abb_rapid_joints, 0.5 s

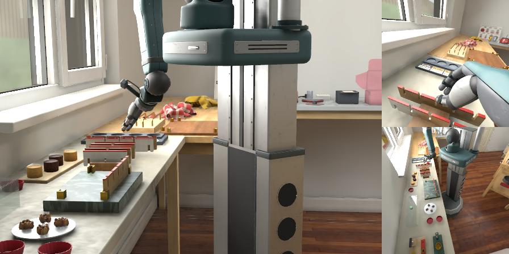R joints 90 66 127 -65 47, 94 -459 96, 44 -38 -82, -58 -81 7, 11, tips 15 34 124, 21 60 126, 4 60 126. Torso joints 836. Base. Camera 728 1096 356, -49 -86 -16, -87 50 -1
MoveAbsJ [90.1,66.0,127.0,-65.3,46.5], vmax, fine, tool0;
g_MoveTo 11.2;
Set_thumb [14.8,33.8,124.2];
Set_index [21.4,60.1,125.8];
Set_middle [4.4,60.0,125.6];
Set_torso [836.5];
Set_base [0.0,0.0,0.0];

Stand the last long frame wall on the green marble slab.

MoveAbsJ [90.2,67.6,125.9,-66.0,46.8], vmax, fine, tool0;
g_MoveTo 11.5;
Set_thumb [14.9,33.6,124.3];
Set_middle [4.5,60.0,125.5];
